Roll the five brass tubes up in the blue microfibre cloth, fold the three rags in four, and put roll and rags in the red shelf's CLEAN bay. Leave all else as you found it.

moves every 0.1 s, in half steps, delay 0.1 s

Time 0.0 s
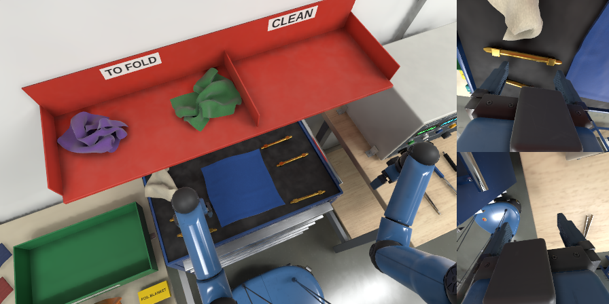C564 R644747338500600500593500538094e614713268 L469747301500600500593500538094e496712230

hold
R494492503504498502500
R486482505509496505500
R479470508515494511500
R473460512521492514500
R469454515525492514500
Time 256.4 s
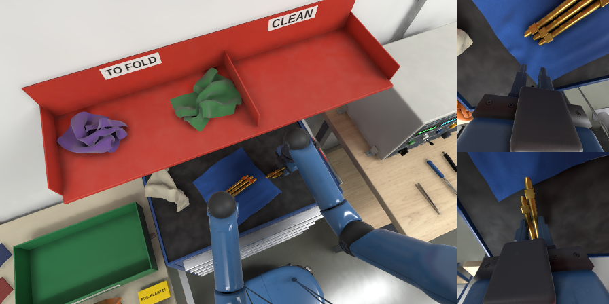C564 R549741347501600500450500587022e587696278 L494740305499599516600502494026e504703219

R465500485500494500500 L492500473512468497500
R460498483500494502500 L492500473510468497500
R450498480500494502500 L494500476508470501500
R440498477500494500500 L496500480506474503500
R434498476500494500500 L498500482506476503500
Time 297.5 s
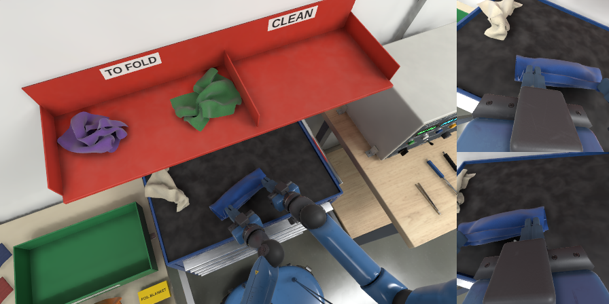C564 R530736334447552567579500562004e615703235 L498736308447553567578500562004e501703194

hold
R500500500500500500522 L500500498500500500522
hold
hold
hold
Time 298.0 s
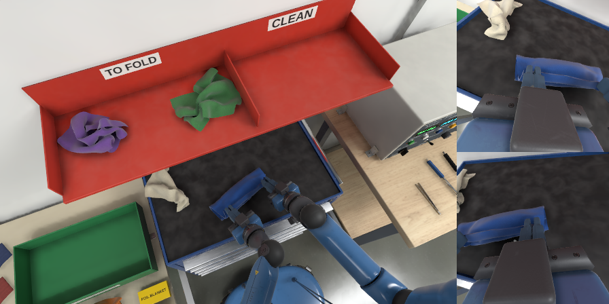C564 R530736334447552567579500562013e615703235 L498736308447553567578500562004e501703194

hold
hold
hold
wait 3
R506498495498500498500 L502498496498500498500
R511496491 L505496490
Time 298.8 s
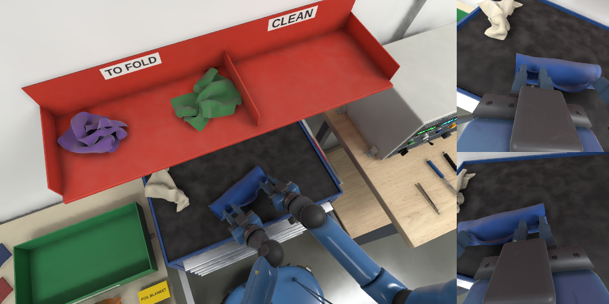C564 R530736334447552567579500562026e615703235 L498736308447553567578500562026e501703194

R515494487496500496500 L506496481496502496500
R517492484493500495500 L508492479493502495500
R517488488489500493500 L504488480489500493500
R516484495485500489500 L501482484487500491500
R514480499485500487500 L499480486485500489500
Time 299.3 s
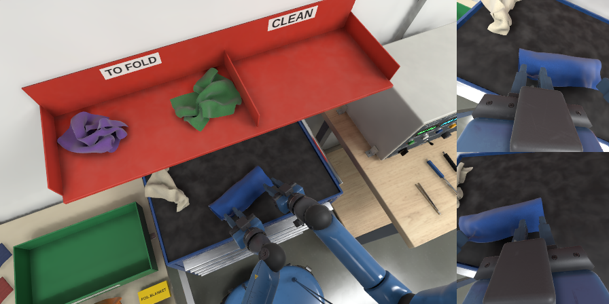C564 R534734331450559564579500562026e616702233 L500734303450559564579500561026e500703192

R512480501487500489500 L499480488485500489500
R510484501489500491500 L497482490489500491500
R508486499491500493500 L497486492491500493500
L499492494
R502496500498500498500
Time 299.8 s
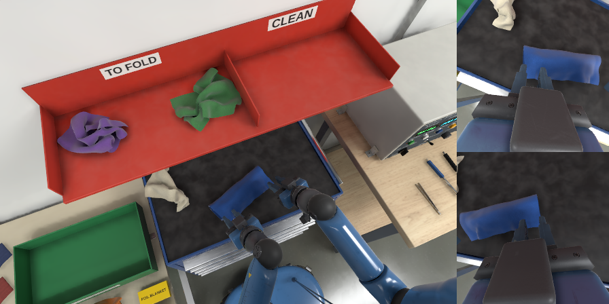C564 R538729331456570556578500562026e613703236 L499729300457570556579500561026e501703192

hold
hold
R496508502498502498500 L500510504496498496500
R492518505493502495500 L503520508493498495500
R489526509489500493500 L505530512489500493500
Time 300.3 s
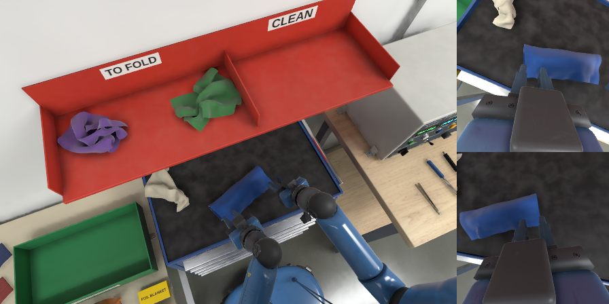C564 R538730331457572555579500562026e612703237 L499730300457572555579500562026e501703193

R487532511487500491500 L505536514487500491500
R487534511487500489500 L503538512487498489500
R489530509487500491500 L505536512487498489500
R493526507491500493500 L503528508491500493500
R496522504496500496500 L502520504496500496500
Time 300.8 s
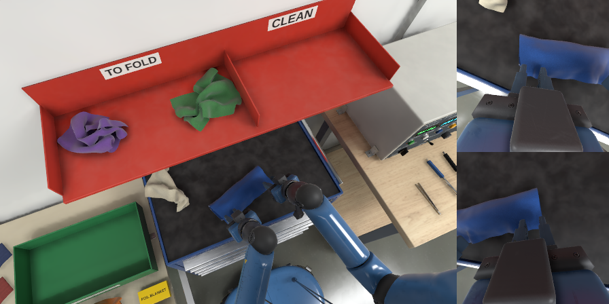C564 R534738333464581546579500561026e606704245 L501740303463581546578500563026e504704200

R498518500498500498500 L500516502498500498500
R500518500498500498500 L500514502498500498500
R498518500498500498500 L500514502498500498500
R498518500498500498500 L498514502498500498500
R498514502 L498512502
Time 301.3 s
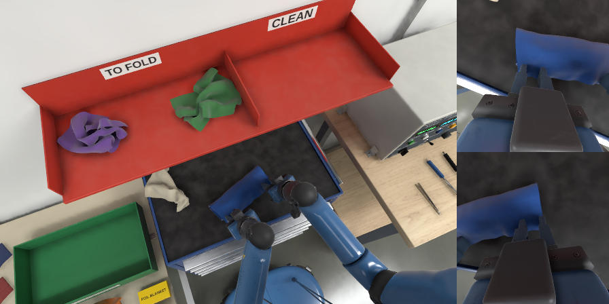C564 R534744334466583544579500561026e604704247 L501745304465583543578500562026e504704201

R500512502 L500508502
R500506500
hold
R500502500498500498500
R500502500
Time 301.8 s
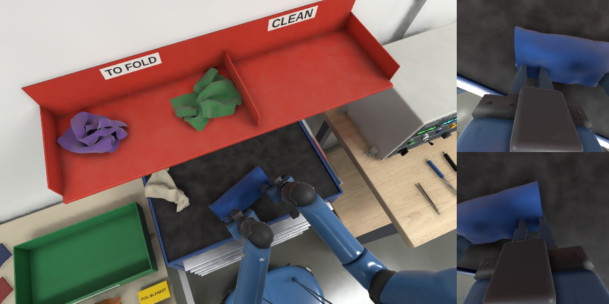C564 R533746334466583544579500561026e604704247 L501746305466584543578500562026e504704202

hold
hold
R498504502 L498502500
R498506502 L498504502
R498508502 L498506502
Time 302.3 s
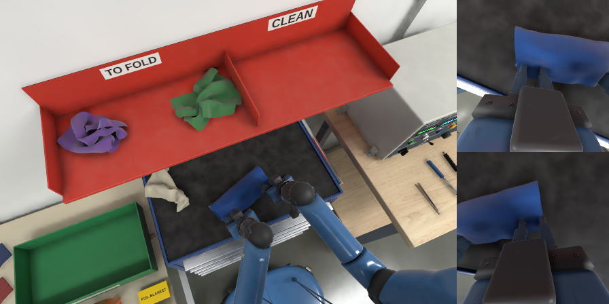C564 R533746334466584543579500561026e604704248 L501746305466584543578500562026e504704202

R498510504500500500500
L496506502
L496506504498500498500
R498510502
L498506502
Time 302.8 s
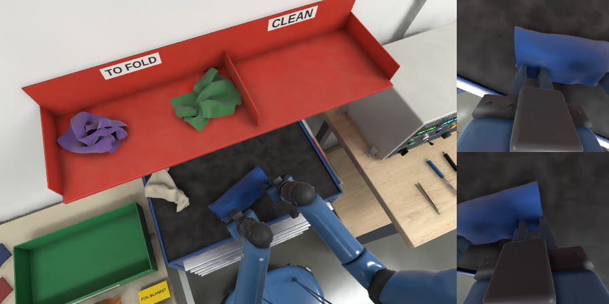C564 R533746335466583543579500561026e603704248 L500747305466584542578500562026e505704202

R498510502500500498497 L498506502500500500497
R496510500 L500506504
R494510501 L501506506
R494512499 L503508508
R494512499498500500497 L503508508498500500497
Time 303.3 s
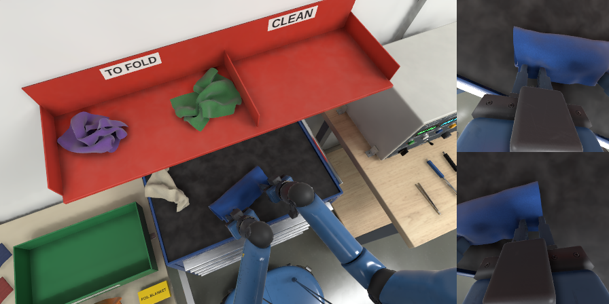C564 R532746334466583544579500561023e603704248 L501747305466584543578500562023e505704202

R494512497498500500497 L503508506
R494512497 L503508506500500498497
R494512497498500498497 L505508506
R494512497 L503508506498500500497
R496512498498500498497
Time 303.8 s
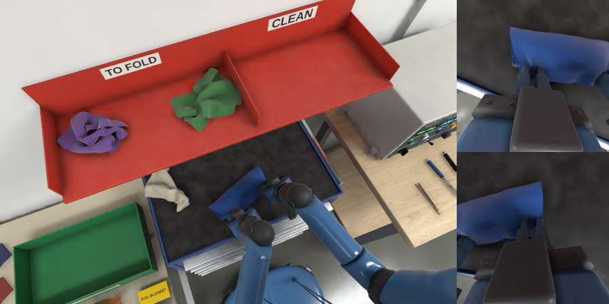C564 R531746334466583544579500561016e603704248 L502747306466584543578500563015e505704204

L500508504500500498497
R498512500498500500497
L498508502498502500497
R500512500498498498497
L498508502498500500497
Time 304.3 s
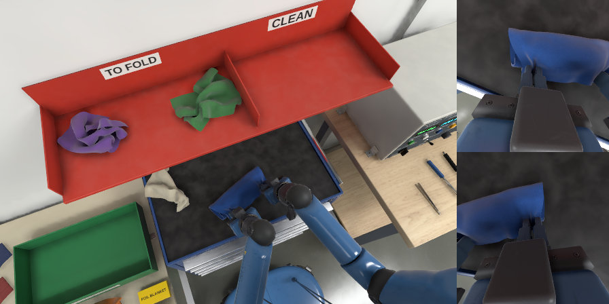C564 R531746333466583544579500561008e603704248 L502747307466584543578500562008e505704204

R500514502498500498497
hold
hold
R500502502 L496496502500500498497
R500490502496500498497 L496484502
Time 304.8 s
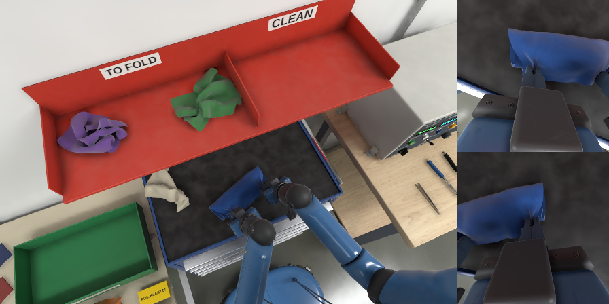C564 R531746333466583544579500562004e603704248 L502747306466584543578500562004e505704204

R500480504 L496476504
R500474502498500500500 L496472502500500500504
R498472502498500500504 L496472502
R496472504500500500500 L494472505
R495472509 L493472507502500502500
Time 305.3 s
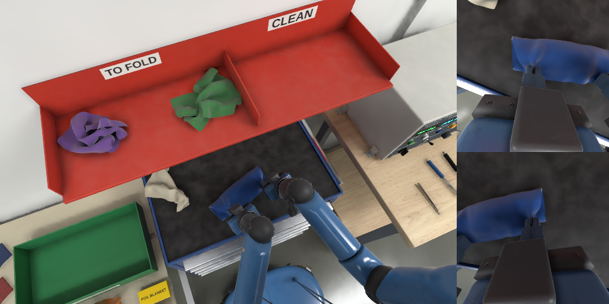C564 R531741334466584542579501562004e602704250 L501740307466584542578500562004e505704205

R493474511502500502500 L493476511
R491478513 L491478513502500502500
R489478513 L489478513
R489478515502500502500 L489478515
R489480515 L489480515502500502500
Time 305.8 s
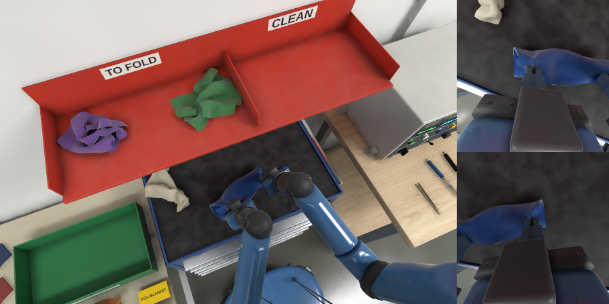C564 R528734338466584543579501562004e599704253 L498733311466583544578500562004e506704208

R491484511 L491484511
R493486509502500500500 L493488509
L496492504
R498498500
hold
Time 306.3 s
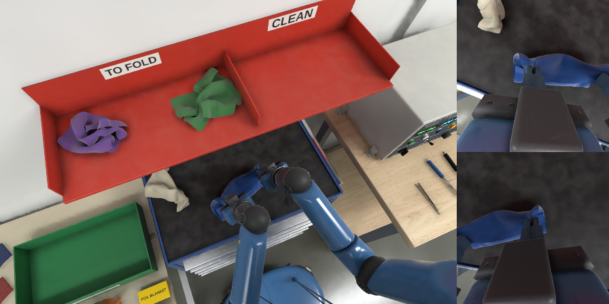C564 R526730340465583544579500562004e597703256 L497730313465582544578500562004e506704211

L500500500
hold
R500500502 L498500502
R493496511 L493496509
R486492519 L485494517498500498500
R478490528498500498500 L478494528
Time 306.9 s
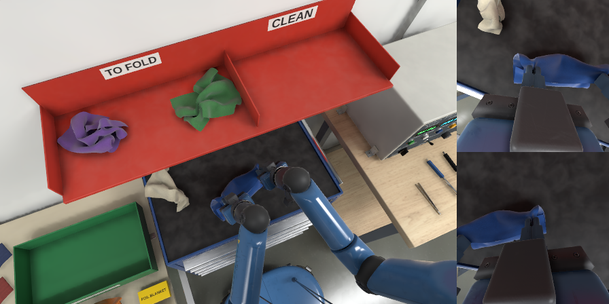C564 R526730341465583544579500562004e596703256 L496730314465582545578500562004e506704212

R471492537496500496500 L473494537498502496500
R470496541496500496500 L471498539496502496500
R469502539496500496500 L469502539496500496500
R469506537496500496500 L469506539496500496500
R471510537496502496500 L471510539496500496500
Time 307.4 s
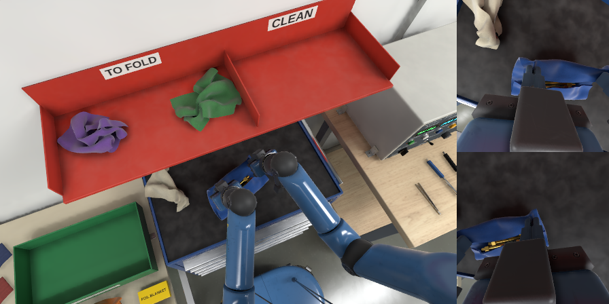C564 R518729351467585541579500562004e587700267 L488729323468585542579500562004e506702223

R471514537 L471514537496500498500
R471516537498500498500 L471518535496500498500
R473522535496500496500 L473522535496500496500
R475524532496500496500 L475524532498500496500
R480522526 L480522526498500496500
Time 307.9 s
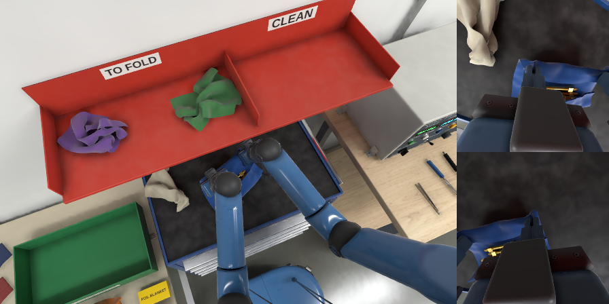C564 R510734361471588538579500561004e578694278 L480734334470588537579500562004e503699234

R485516517498500498500 L486516519
R493506509 L493508509
L498500500500500500500
hold
hold
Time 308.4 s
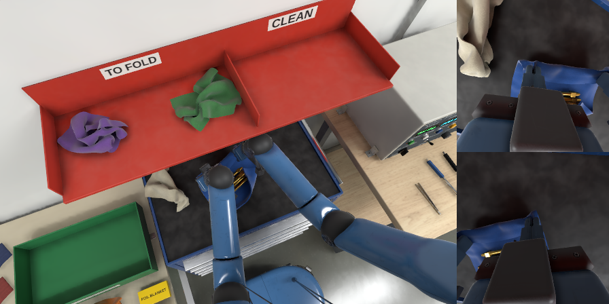C564 R506738365472589536579500561004e574690283 L477738338472589536579500562004e502698238

hold
hold
hold
R500500500500500500522 L500500500500500500522
hold
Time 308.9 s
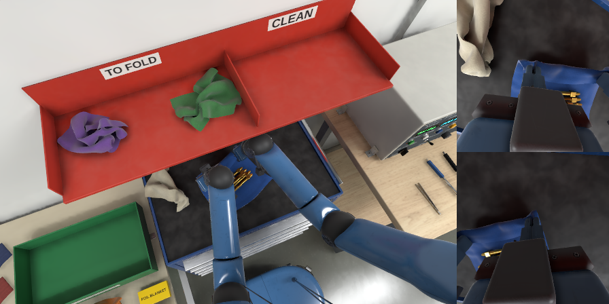C564 R506738365472589536579500561004e574690283 L477738338472589536579500562004e502698238

hold
hold
hold
hold
hold
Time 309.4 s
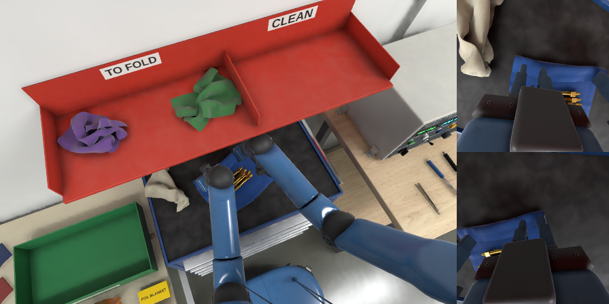C564 R506738365472589536579500561026e574690283 L477738338472589536579500562026e502698238

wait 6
R508500495498500498486 L499502492494500497480
R515502491494500497500 L498504482487500491500
R521504488491498493500 L500506474483500485500
R527506486489498491500 L499510468478500484500
R527508484489500491500 L497512468476500482500
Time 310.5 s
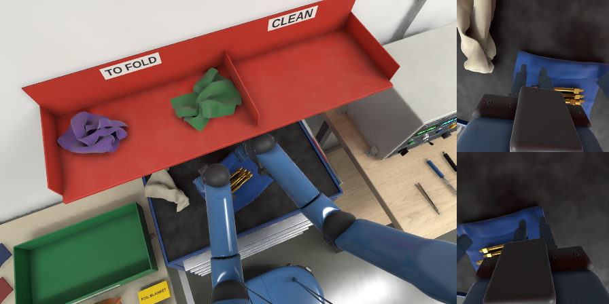C564 R509738364474591532579500562026e575691283 L477739335478593529579500562023e500697240

R525510484487500491500 L499514470476500482500
R519514486487500491500 L500520474476500482500
R513518489487500489500 L502522482478500482500
R509520493489500491500 L501520488485500487500
R506518495 L501518494489500493500
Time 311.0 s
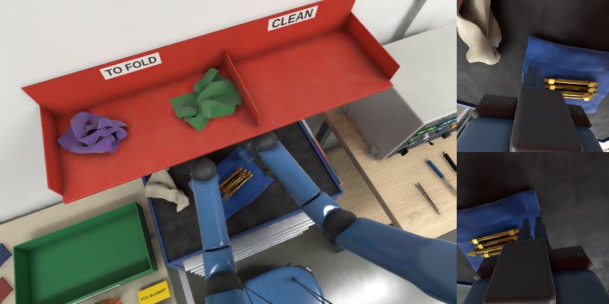C564 R515742360483596521578500562012e575690284 L477744327494600507579500562003e497694245

R502516498498500498500 L500514498
R498514500 L498508500
R493508507502500502500 L493506507
R487504513 L487504515
R484502520504500502500 L486500519
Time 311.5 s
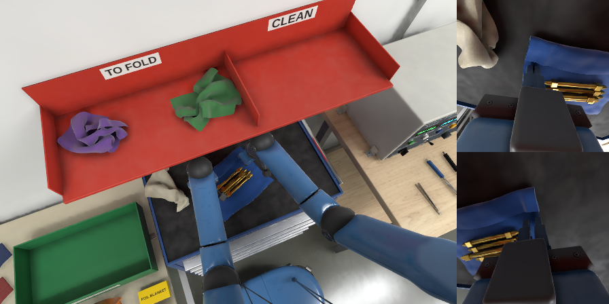C564 R515746360485597519578500562012e574689286 L476747327498600503579500562003e495693248

R482502522504500504500 L484500524502500502497
R480500522504500504500 L482500524
R480498522504500504500 L482498522502500502500
R480498522505500506500 L480496524504500502509
R480496524507500505500 L480498524504500502500
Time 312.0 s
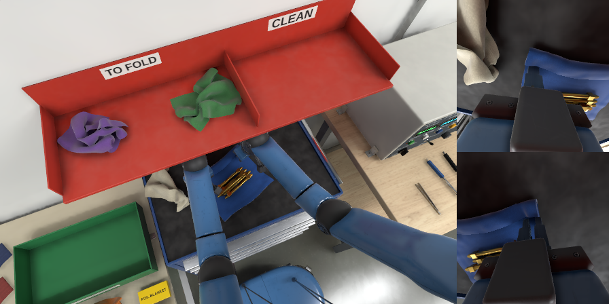C564 R510747366482596523578500562012e570685290 L471747334497600504579500562000e493689254

R478498526509500505500 L480498526504500504500
R478498526507500505500 L480498526504500504500
R482498520504500504500 L484498522504500504500
R487498515504500504500 L489500515
R493498507 L495498509
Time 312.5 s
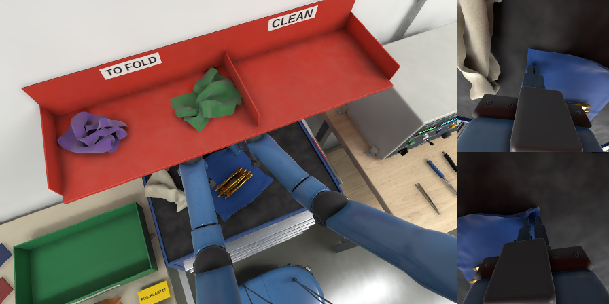C564 R504746373478593528578500562012e567680294 L466747340494600508579500562002e491685259

hold
hold
R502500500
hold
R502498500500498500508 L500500498502500500524
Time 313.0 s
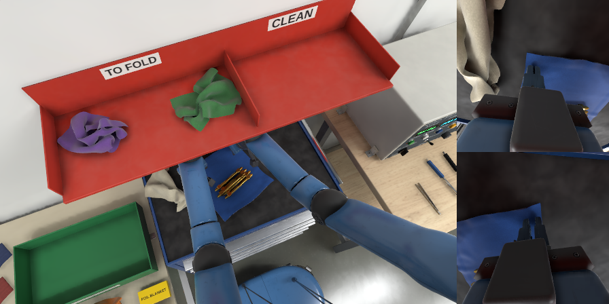C564 R503746374477593529578500562012e566679295 L465747341494599508579500562002e490684260

R507488493502494502500 L501492490504500502500
R515478487504488502500 L504482482507500505500
R520474478506480499500 L510476473509500507500
R520474472508474497500 L513478465509500507500
R518484472507470493500 L515486463509500507500
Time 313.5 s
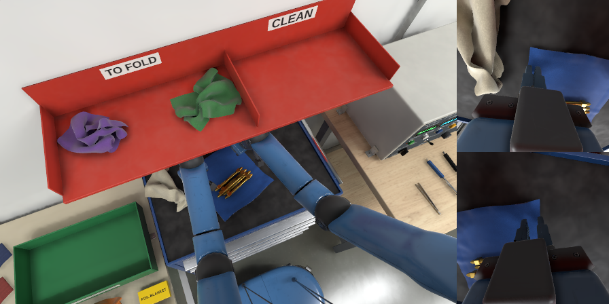C564 R506742371474592529572499569020e571685291 L466744338490599513579500562013e492689253

R514492475507470491500 L515494463507500505500
R512496475509470489500 L515498465507500505500
R512498473509470487500 L515500467507500505500
R512496473507470487500 L517498464507500505500
R514494473507470489500 L517496464507500505500
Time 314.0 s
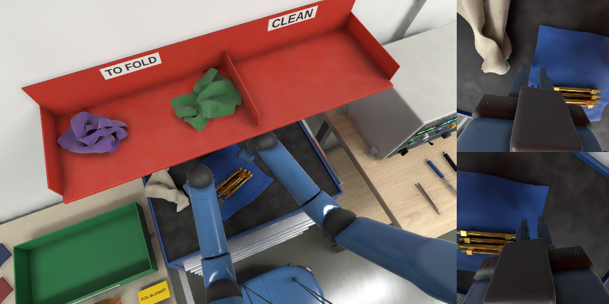C564 R510740364473592529549487586020e575690284 L470742328485597520579500562026e497697239

R513494471507470489500 L515496465504500504500
R509496471507470487500 L515498467504500504500
R505500469509470485500 L516498473504500504500
R503504470511472485500 L514498475504500504500
R501504468509472483500 L512498477
